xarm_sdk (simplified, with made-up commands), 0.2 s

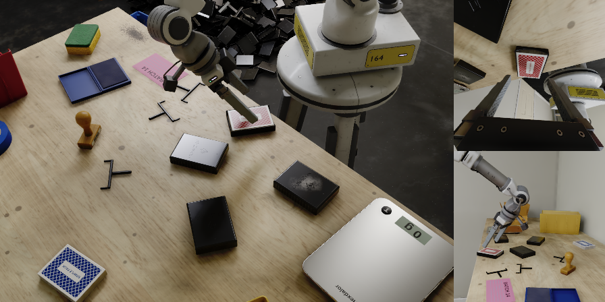R 294 -305 61, -1 56 -83, -100 -2 -1, 80. Camera 1030 -426 725, -67 7 -74, 14 99 -4
arm.set_servo_cartesian([294.0, -305.2, 61.2, -179.7, 33.9, -88.6])
arm.set_gripper_position(850)

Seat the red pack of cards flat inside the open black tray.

arm.set_servo_cartesian([294.0, -317.5, 98.0, -179.6, 34.0, -88.6])
